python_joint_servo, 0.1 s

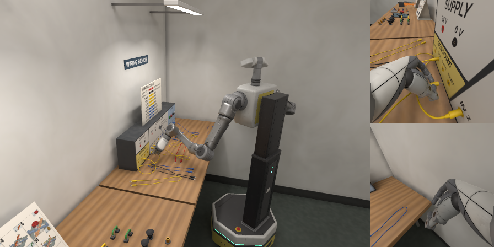R joints -20 59 -5 136 22 -52 92, 482 -396 184, 35 49 -80, 82 -58 0, 12, tips 16 31 123, 18 71 124, 7 47 80, -11 43 71. L joints 2 32 -4 101 -10 -97 143, 508 584 57, 55 21 -81, 56 -81 17, 0, tips 18 -40 122, 20 -62 124, 7 -49 67, -12 -47 60. Torso joints 804. Base. Camera -786 1504 932, 67 -65 -37, -69 -72 2
right.servo_j([-0.340, 1.036, -0.082, 2.370, 0.388, -0.910, 1.613])
right.gripper.move(0.012)
right.move_thumb(0.016, 0.031, 0.123)
right.move_index(0.018, 0.071, 0.124)
right.move_middle(0.007, 0.047, 0.080)
right.move_ring(-0.011, 0.043, 0.071)
left.servo_j([0.031, 0.550, -0.077, 1.764, -0.173, -1.696, 2.504])
left.gripper.move(0.000)
left.move_thumb(0.018, -0.040, 0.122)
left.move_index(0.020, -0.062, 0.124)
left.move_middle(0.007, -0.049, 0.067)
left.move_ring(-0.012, -0.047, 0.060)
torso.move(0.804)
base.move(0.000, 0.000, 0.000)

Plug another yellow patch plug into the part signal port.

right.servo_j([-0.342, 1.036, -0.081, 2.371, 0.387, -0.910, 1.613])
right.move_thumb(0.016, 0.030, 0.123)
right.move_index(0.018, 0.070, 0.123)
left.servo_j([0.042, 0.550, -0.080, 1.736, -0.176, -1.677, 2.508])
left.move_thumb(0.019, -0.051, 0.118)
left.move_index(0.021, -0.051, 0.118)
